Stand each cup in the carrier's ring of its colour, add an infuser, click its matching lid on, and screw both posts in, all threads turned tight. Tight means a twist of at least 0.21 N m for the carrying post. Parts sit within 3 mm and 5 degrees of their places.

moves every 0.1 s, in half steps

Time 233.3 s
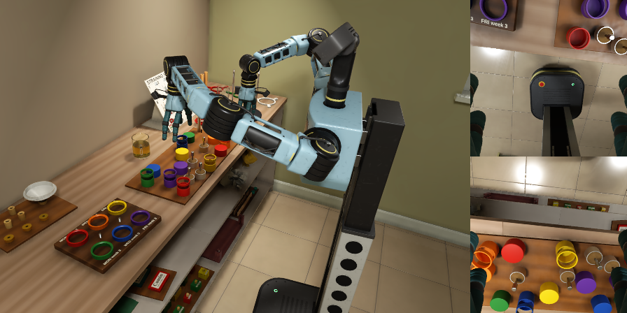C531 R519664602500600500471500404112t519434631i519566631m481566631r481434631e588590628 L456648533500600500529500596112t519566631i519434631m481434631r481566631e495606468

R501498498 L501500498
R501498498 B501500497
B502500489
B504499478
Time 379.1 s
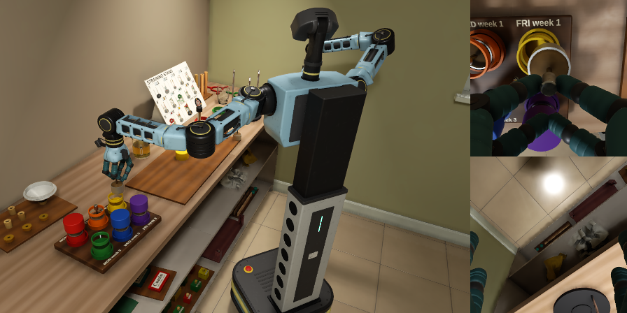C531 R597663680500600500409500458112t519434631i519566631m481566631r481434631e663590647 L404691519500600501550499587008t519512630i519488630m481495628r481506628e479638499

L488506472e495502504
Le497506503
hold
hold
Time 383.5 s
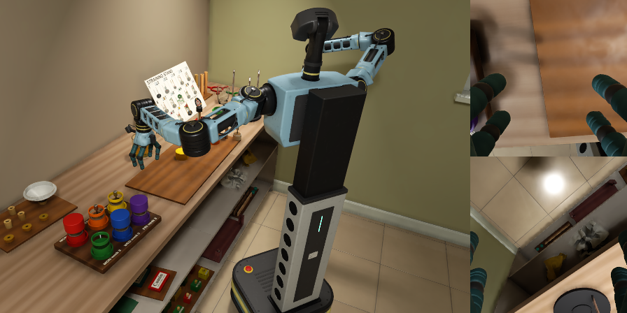C531 R597664680500600500409500458112t519434631i519566631m481566631r481434631e663590647 L421697558499600499550501587071t519543631i519457631m481457631r481543631e473640504

L562498636
L564498636
L564498636
L563500638
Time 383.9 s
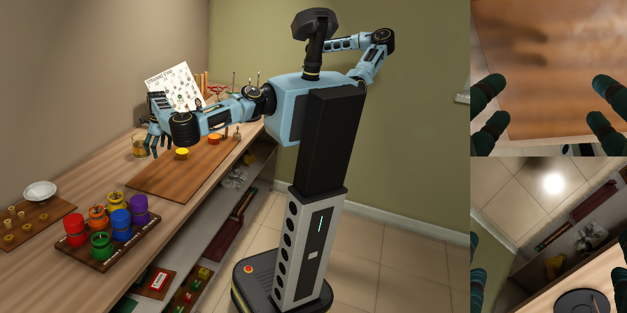C531 R597664680500600500409500458112t519434631i519566631m481566631r481434631e663590647 L431696582500600499550501587071t519543631i519457631m481457631r481543631e463636513

L563502638
L562510636
L562520634
L558538629
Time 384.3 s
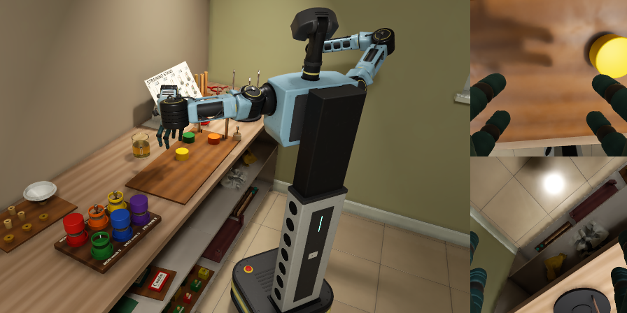C531 R597664680500600500409500458112t519434631i519566631m481566631r481434631e663590647 L440698603500600499550501587071t519543631i519457631m481457631r481543631e454630529

L556556620
L546580599
L535594575
L523590547
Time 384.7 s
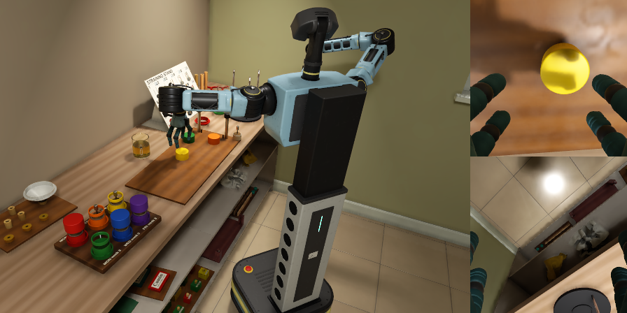C531 R597664680500600500409500458112t519434631i519566631m481566631r481434631e664590646 L447706619500600499550501587071t519543631i519457631m481457631r481543631e450627549

L513572523
L507544509
hold
hold
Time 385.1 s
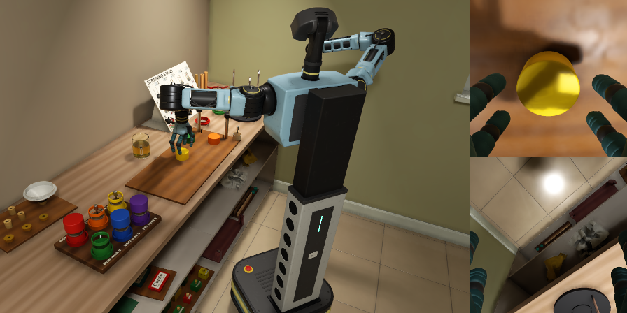C531 R597664680500600500409500458112t519434631i519566631m481566631r481434631e664590646 L449717623500600500550500587071t519543631i519457631m481457631r481543631e449629555

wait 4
L499500498
hold
hold
hold
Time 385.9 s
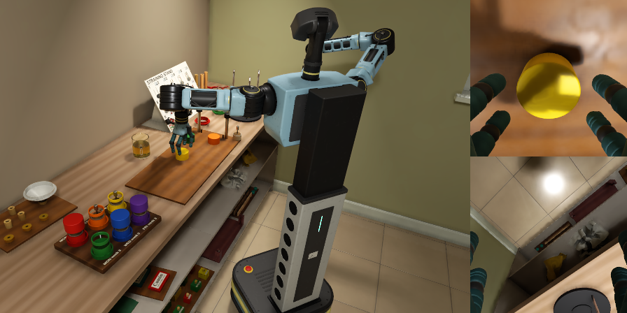C531 R597664680500600500409500458112t519434631i519566631m481566631r481434631e664590646 L449718623500600500550500587071t519543631i519457631m481457631r481543631e450629555

L499512498t500495500i500505500m500505500r500495500
L499524498
L499534498t500495500
L499534498500502500500t500495500i500505500m500505500r500495500
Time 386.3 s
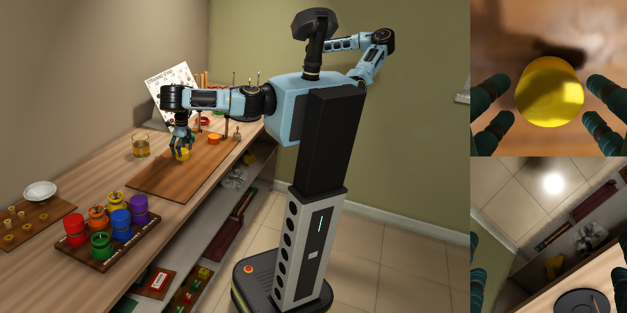C531 R597664680500600500409500458112t519434631i519566631m481566631r481434631e664590646 L448722623500600500550500587061t519538631i519461631m481461631r481539631e450630556

L501524498t500495500i500505500m500505500r500495500
L501512498t500495500i500505500m500505500r500495500
L501504498t500495500i500505500m500505500r500495500
L502500499t500495500i500505500m500505500r500495500
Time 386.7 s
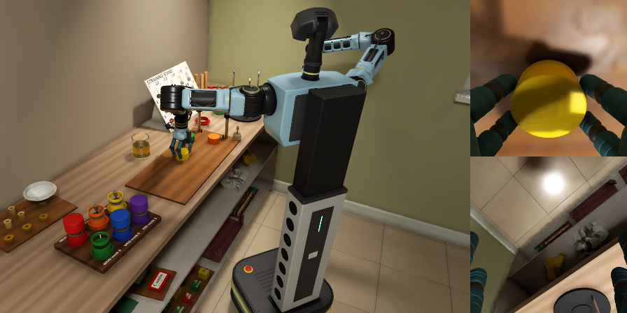C531 R597664680500600500409500458112t519434631i519566631m481566631r481434631e664590646 L448724623500600500550500586050t519532631i519466631m481467631r481533631e450631557

L501486498t500498500i500505500m500505500r500495500
L501468498t500496499i500507499m500507499r500493499
L497436490t500487497i500521495m500521495r500480495
L492406479t500478493i500533488m500533488r500467488
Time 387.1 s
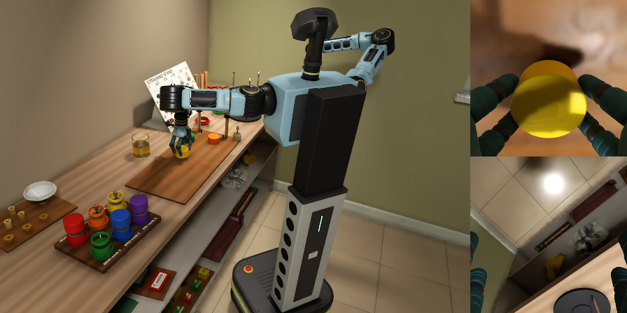C531 R597664680500600500409500458112t519434631i519566631m481566631r481434631e664590646 L448720623500600500550500586047t519531631i519468631m481469631r481531631e450630555

L480388458t500476492i500537486m500536486r500464486
L470384436i500536486
L459398412
L452418393t499478493
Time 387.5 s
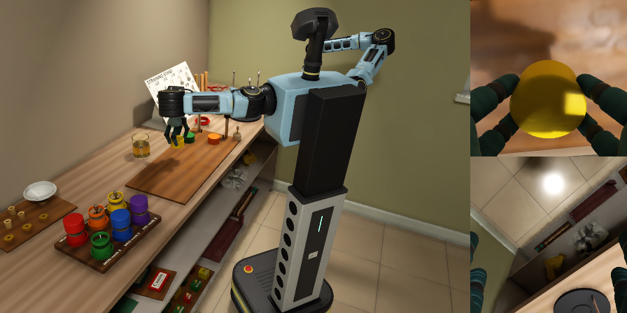C531 R597664680500600500409500458112t519434631i519566631m481566631r481434631e664590646 L443702613500600501550499586044t519529630i519469631m481470631r481530631e451628541

L446444378
L441464369
L438482364e550534395
L437492362e555538404
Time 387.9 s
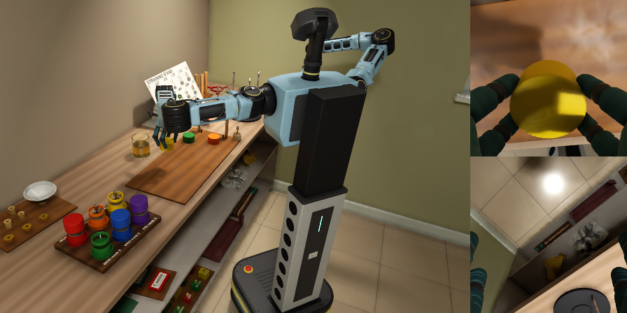C531 R597664680500600500409500458112t519434631i519566631m481566631r481434631e664590646 L434696593500600501550499586044t519529630i519469631m481470631r481530631e457631523

L437498362
L437500362
L437500362
L437500362e551520444
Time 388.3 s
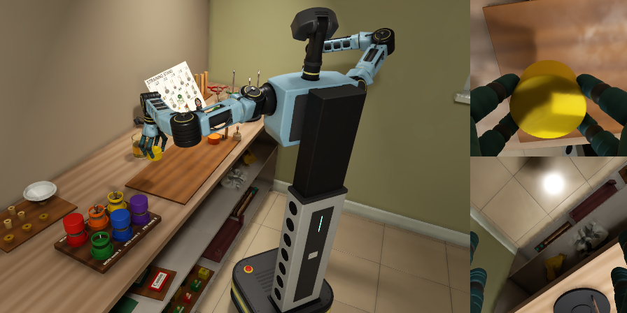C531 R597664680500600500409500458112t519434631i519566631m481566631r481434631e664590647 L425696575500600501551499586044t519529630i519469631m481470631r481530631e466636510

L437500360e546516454
L437500360e541514462
L437500360e533508470
L437500362e527502476
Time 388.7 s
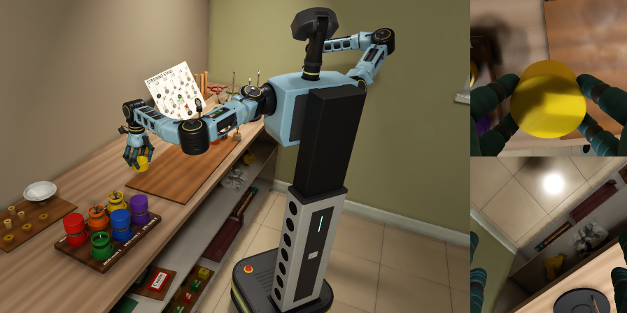C531 R597664680500600500409500458112t519434631i519566631m481566631r481434631e663590647 L415696554500600501550499586044t519529630i519469631m481470631r481530631e473639503

L437500362e517502485
L437500362e510500491
L440502365e501498498
L445506374e495498504
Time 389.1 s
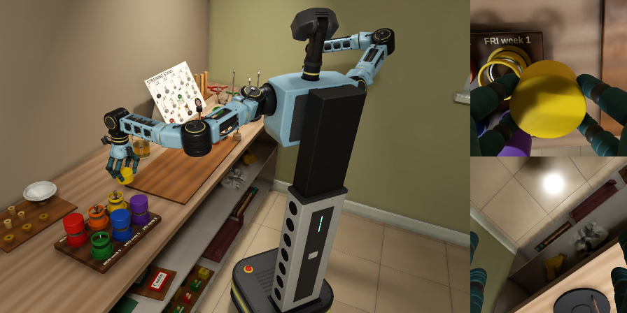C531 R597664680500600500409500458112t519434631i519566631m481566631r481434631e663590647 L404696531501600501550499586044t519529630i519469631m481470631r481530631e475639501

L455508398
L467510426
L482506457
hold
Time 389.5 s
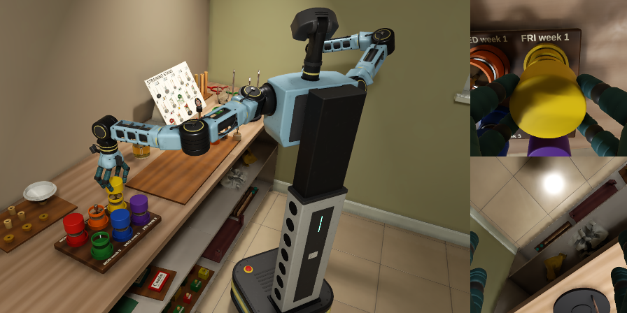C531 R597663680500600500409500458112t519434631i519566631m481566631r481434631e663590647 L399698519500600501550499586044t519529630i519469631m481470631r481530631e474639502

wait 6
L504498499
hold
hold
hold
L504510499
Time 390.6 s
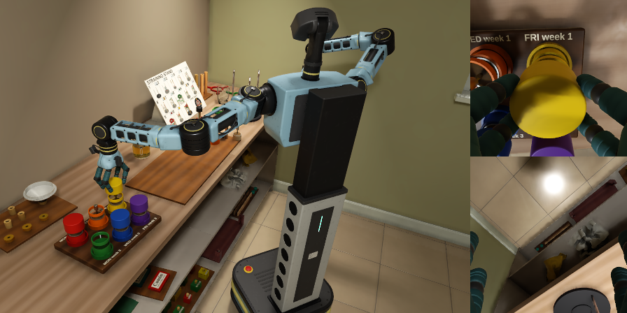C531 R597664680500600500409500458112t519434631i519566631m481566631r481434631e663590647 L399698519500600500550500586044t519529630i519469631m481470631r481530631e474638502

L506524500
L506534500
L506536498
L504532499
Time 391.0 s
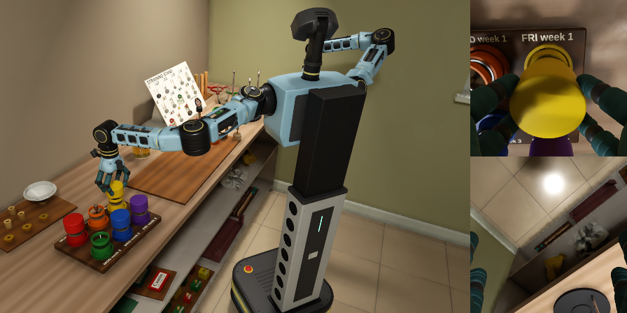C531 R597664680500600500409500458112t519434631i519566631m481566631r481434631e663590647 L400702519500600500550500586044t519529630i519469631m481470631r481530631e474639502

L504528499
L502524499t499478494i501536486m501535486r501465487
L504522499i501536486m501535486r501465487
L502518499i501536486m501535486r501465487
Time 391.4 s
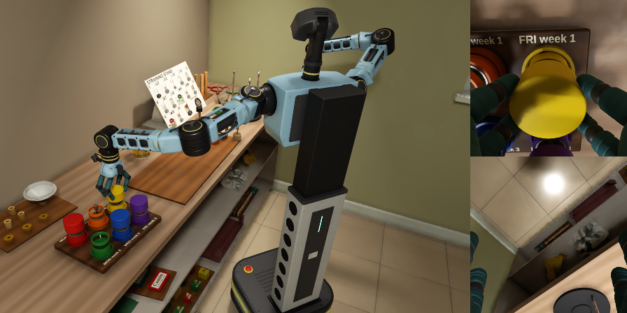C531 R597664680500600500409500458112t519434631i519566631m481566631r481434631e663590647 L400707519500600500550500586044t519529630i519469631m481470631r481530631e474640503

L502518499i501536486m501535486r501465487
Li501536486m501535486r501465487
Li501536486m501535486r501466487
hold
hold
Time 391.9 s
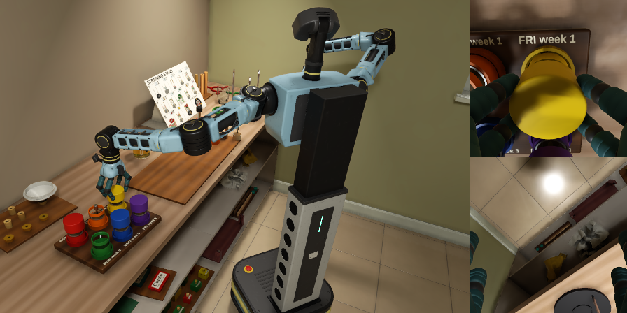C531 R598664680500600500409500458112t519434631i519566631m481566631r481434631e663590647 L400707519499600500550501586044t519529630i519469631m481470631r481530631e473640503

L501506498t500488497i500519495m500519495r500482495
L501496498t500501500i500499500m500500501r500500501e503504497
L501486498t500502500i500498500m500498500r500502500e503504497
L502476499t500504500i500497500m500497500r500504500
L505456505t500510500i500491500m500491499r500510499
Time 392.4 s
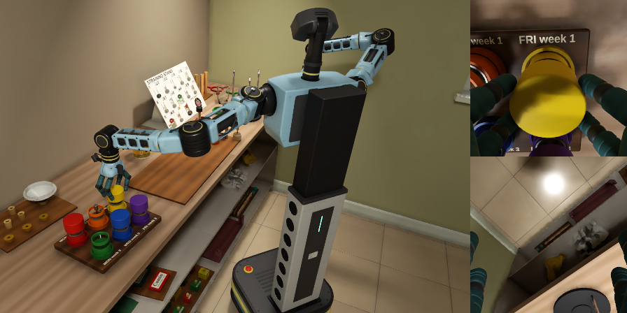C531 R597663680500600500409500458112t519434631i519566631m481566631r481434631e663590647 L400706519500600500550500586050t519532630i519466631m481467631r481533631e474640503

L515442519t499514501i500488500m500487500r500513500
L532450549t499509501i500492500m500491500r500509500
L552466583500502500500m500496500r500504500e520500484
L566484611502506501500e519508486
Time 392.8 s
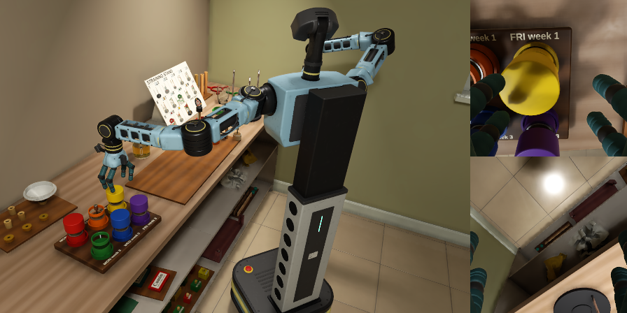C531 R597664680500600500409500458112t519434631i519566631m481566631r481434631e663590647 L402699523499600500550500586072t519544631i519456631m481456631r481543631e476638501

L576492624502508501500e516510489
L579496630503508503500e507506496
L582498631503508503500e499504502
L582498633505508503500e490504509
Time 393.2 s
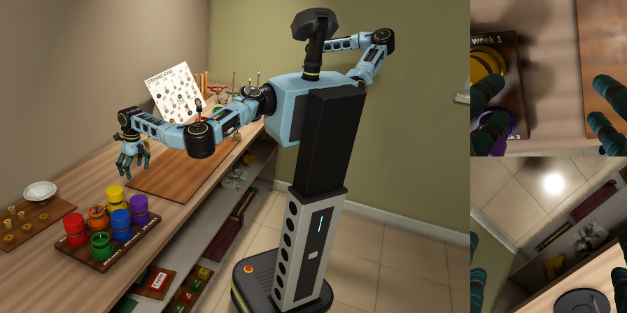C531 R597663680500600500409500458112t519434631i519566631m481566631r481434631e663590647 L414698544497600500554501584072t518544631i519456631m481456631r481544631e478640499

L583500635505510503500e478502518
L581500635505510503500
L581500635504510501500
L582498633504510501500
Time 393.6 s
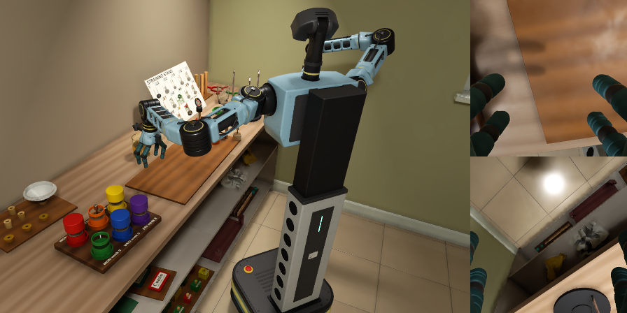C531 R597664680500600500409500458112t519434631i519566631m481566631r481434631e663590647 L426698566495600502558501581072t518544631i519456631m481456631r481544631e473639503

L582498633504510501500e446486552
L582498633505510503500e441484564
L582500633505510503500e436480578
L582500633505510503500
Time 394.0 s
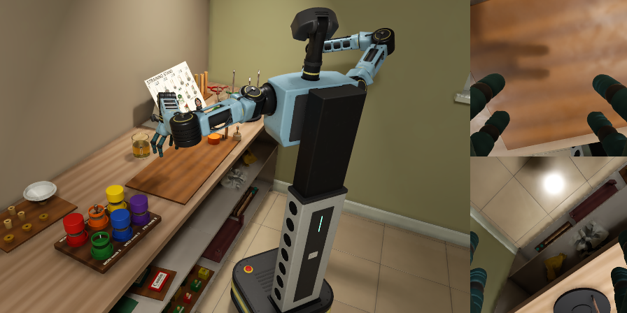C531 R597664680500600500409500458112t519434631i519566631m481566631r481434631e663590647 L438698586494600504562501578072t518544631i519456631m481456631r481544631e464636512

L582500633505508503500
L582498633505508503500
L582498633505508503500
L582498633504510501500
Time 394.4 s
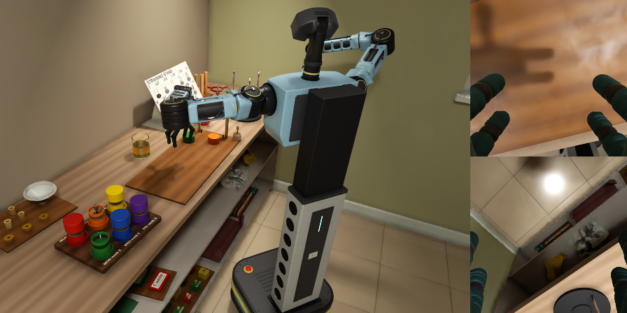C531 R597664680500600500409500458112t519434631i519566631m481566631r481434631e663590647 L450698607492600505566501575072t518544631i519456631m481456631r481544631e454630529

L580500634504510501500
L580500634504510501500e480460655
L581500635507510502500e495460655
L583500635507510502500e507470654
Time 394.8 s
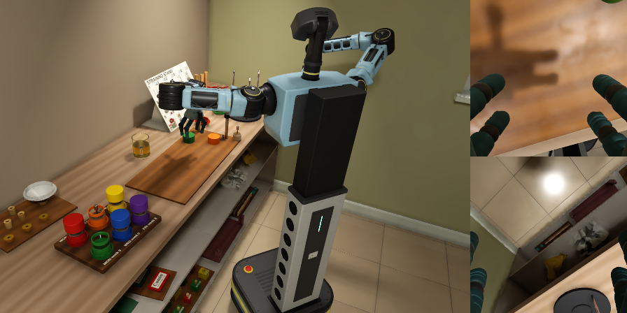C531 R597664680500600500409500458112t519434631i519566631m481566631r481434631e664590646 L462698628492599507570501572072t518544631i519456631m481456631r481544631e450624552

L580504634505510503500e521478654
L582514631505508503500e533490649
L579528628505508503500e544504644
L571550613507510502500e547520626
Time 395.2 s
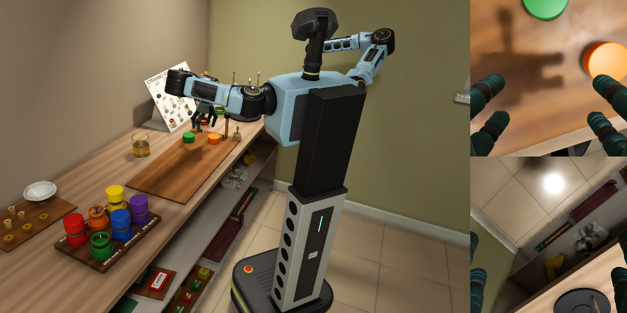C531 R597664680500600500409500458112t519434631i519566631m481566631r481434631e664590646 L474700649490599509573501569072t518544631i519456631m481456631r481544631e453621575

L561572595507510502500e548532607
L553582571507510502500e544538585
L547580549
L533562530
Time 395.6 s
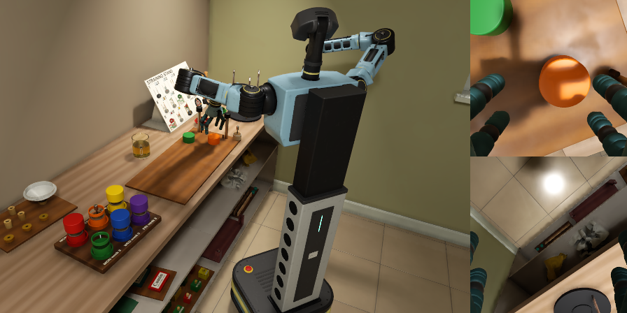C531 R597664680500600500409500458112t519434631i519566631m481566631r481434631e664590646 L481709661490599511576500565072t518544631i519456631m481456631r481544631e460626591

L523544516
L512526507
hold
hold
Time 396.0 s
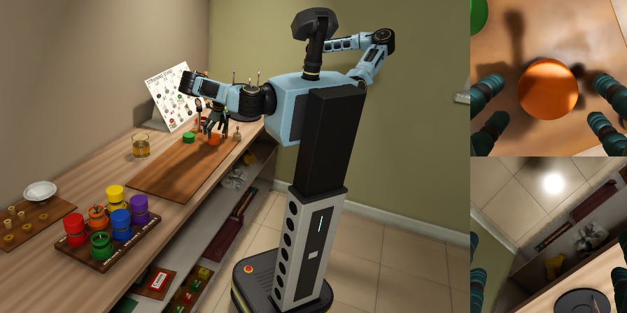C531 R597664680500600500409500458112t519434631i519566631m481566631r481434631e664590646 L485717664490599512576500565072t518544631i519456631m481456631r481544631e463629594

hold
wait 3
L497498497
hold
L497500497
